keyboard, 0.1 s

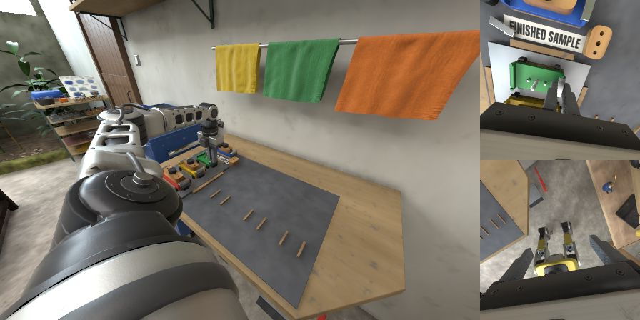R 255 148 -38, 0 100 0, 56 0 -83, 110. L -120 378 601, 0 100 0, 77 0 -63, 11. Base. Head 56 32. Camera 430, 0 54 84, 100 0 0

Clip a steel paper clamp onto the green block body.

L> f1 z15
